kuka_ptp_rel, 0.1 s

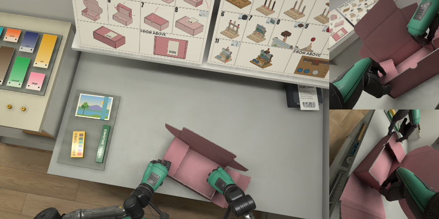R joints 53 47 -53 107 62 -61 -40, 530 -122 849, 38 -17 -91, 19 98 -10, 0, tips 14 39 124, 17 50 125, 7 45 63, -10 43 56, -22 42 50. L joints 21 38 -41 133 -7 -70 51, 476 87 878, 42 -5 -91, -90 12 -42, 20, tips 16 -20 124, 16 -66 125, 6 -44 71, -10 -41 63, -21 -39 57. Torso joints 226. Base. Camera 369 44 2018, 27 12 -95, 40 -92 0

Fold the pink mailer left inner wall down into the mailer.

L: PTP_REL {A1 0.06, A2 -0.16, A3 -0.10, A4 -0.21, A5 -0.10, A6 0.07, A7 0.00}
L: GRIP(4.7)
